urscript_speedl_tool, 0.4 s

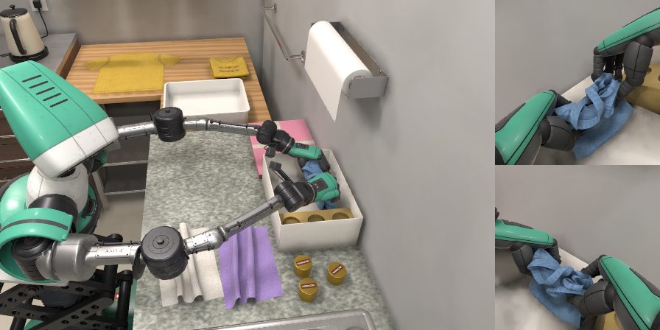R 230 806 850, 23 85 48, 83 -43 36, 5, tips 18 36 125, 22 56 127, 9 55 126, -12 45 120, -28 49 109. L 229 826 926, 38 89 -25, -90 42 11, 0, tips 15 -44 122, 21 -60 126, 5 -58 126, -13 -51 122, -28 -53 109. Base. Camera 890, 0 64 77, 100 0 0

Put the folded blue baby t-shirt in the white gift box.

speedl(in_tool([0.009, -0.075, 0.025, 0.24, -0.01, 0.10]), a=5) # right
rq_move(255) # right
set_thumb([0.000, 0.000, 0.000]) # right
set_index([0.000, 0.000, 0.000]) # right
set_middle([0.000, 0.000, 0.000]) # right
set_ring([0.000, 0.000, 0.000]) # right
set_little([0.000, 0.000, 0.000]) # right
speedl(in_tool([0.010, 0.053, 0.011, -0.26, -0.01, -0.05]), a=5) # left
rq_move(255) # left
set_thumb([0.000, 0.000, 0.000]) # left
set_index([0.000, 0.000, 0.000]) # left
set_middle([0.000, 0.000, 0.000]) # left
set_ring([0.000, 0.000, 0.000]) # left
set_little([0.000, 0.000, 0.000]) # left
set_base([0.000, 0.000, 0.000])
